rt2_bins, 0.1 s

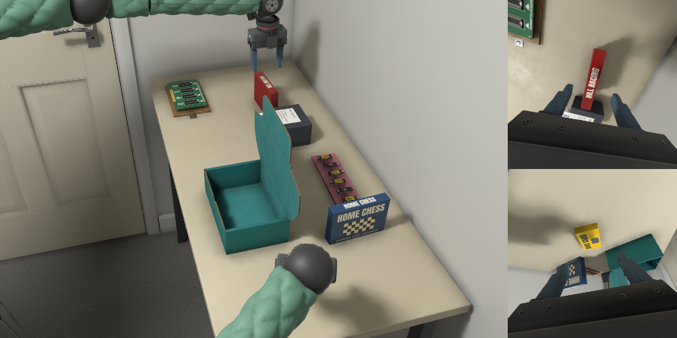R 811 -337 98, 35 57 -74, -86 52 0, 88. L 1077 377 163, -1 0 -100, 100 -9 0, 70. Base. Camera 400 -947 944, 34 70 -63, 90 -43 0

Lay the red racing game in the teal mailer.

0 128 128 128 128 128 128 51 127 128 124 127 127 126 104 128 128 128
